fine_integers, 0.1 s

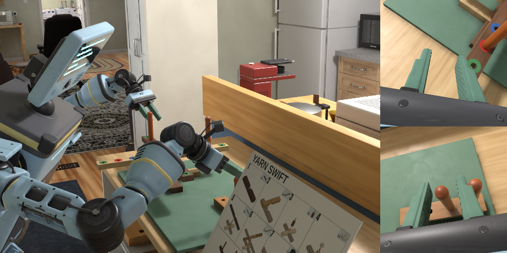R 687 -77 160, 72 34 -60, 43 -90 0, 33. L 386 483 165, 58 -49 -65, -64 -77 0, 33. Base. Camera 664 -1414 682, -7 96 -28, 100 6 -3
68685,-7669,16012,-25843,-5806,-12845,3275,38611,48322,16469,24585,-8921,11354,3266,0,0,0

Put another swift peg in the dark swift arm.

69316,-6822,14095,-25842,-5808,-12850,3275,38625,48332,16457,24582,-8918,11352,3266,3,-14,1
